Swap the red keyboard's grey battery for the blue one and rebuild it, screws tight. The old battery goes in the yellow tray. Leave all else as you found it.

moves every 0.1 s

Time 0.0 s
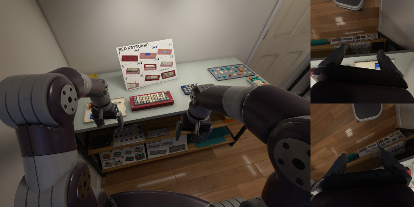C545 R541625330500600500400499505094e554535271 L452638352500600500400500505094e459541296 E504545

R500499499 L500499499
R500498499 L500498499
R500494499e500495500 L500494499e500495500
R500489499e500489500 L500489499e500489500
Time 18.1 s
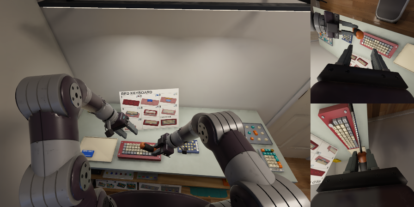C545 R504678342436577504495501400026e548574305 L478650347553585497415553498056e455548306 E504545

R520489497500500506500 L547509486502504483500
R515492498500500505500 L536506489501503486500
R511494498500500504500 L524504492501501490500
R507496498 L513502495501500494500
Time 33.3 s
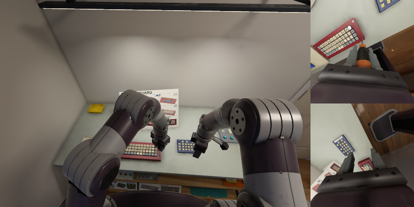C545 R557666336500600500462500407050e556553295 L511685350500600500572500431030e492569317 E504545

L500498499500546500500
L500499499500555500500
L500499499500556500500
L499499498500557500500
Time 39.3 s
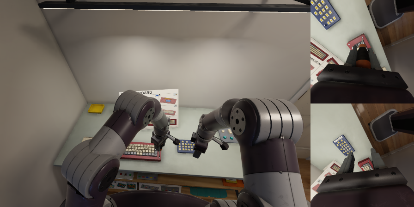C545 R557666336500600500462500407050e556553295 L511684350500600500425500434030e492569317 E504545

L500499499500557500500
L500499499499557500500
L499499499499557500500
L499499499500557500500
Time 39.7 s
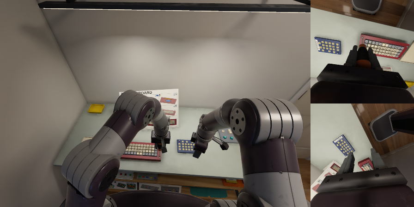C545 R557666336500600500462500407050e556553295 L511684350500600500401500515030e492569317 E504545

L499499498500557500500
L499499498500557500500
L499499499500557500500
L499499499500557500500
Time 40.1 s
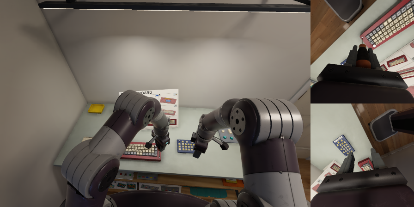C545 R557666336500600500462500407050e556553295 L511684350500600500448500585030e492569317 E504545

L499499499500557500500
L499499499500557500500
L499499499500557500500
L499499499500557500500
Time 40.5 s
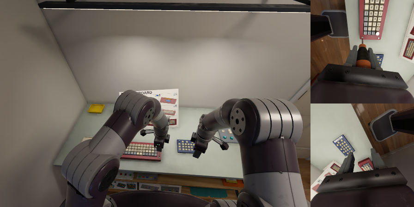C545 R557666336500600500462500407050e556553295 L511685350500600500532500595030e492569317 E504545

L499499499500553500500
L499503499500532499500
L499507499500507499500
L499505499501477500500
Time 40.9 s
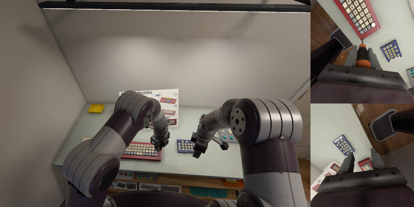C545 R557666336500600500462500407050e556553295 L511686350500600500572500569031e492570317 E504545

L499501499501454501500
L500501499500445500500
L499501499500443500500
L499501499500442500500
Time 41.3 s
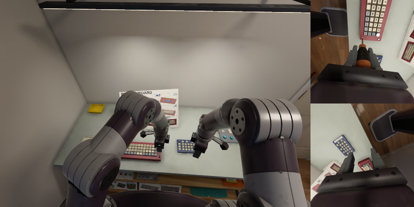C545 R557666337500600500462500407050e556553295 L511686350500600500505500600030e493570318 E504545

L500501499500442500500
L500501499500442500500
L499501499501442500500
L499501499501442499500
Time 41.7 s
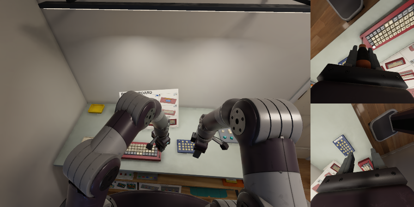C545 R557666337500600500462500407050e556553295 L511686350499600500426500568030e493570318 E504545

L499501500500442500500
L500501500500442500500
L499501499501442500500
L499501499501442500500
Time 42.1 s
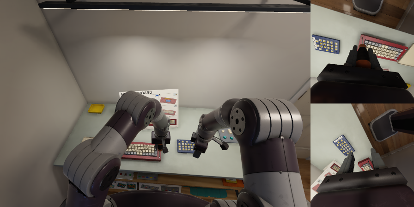C545 R557666336500600500462500407050e556553295 L511686350500600500401500487030e493570318 E504545

L499501499501442500500
L499501500501442500500
L499501500501442500500
L499501500501442500500
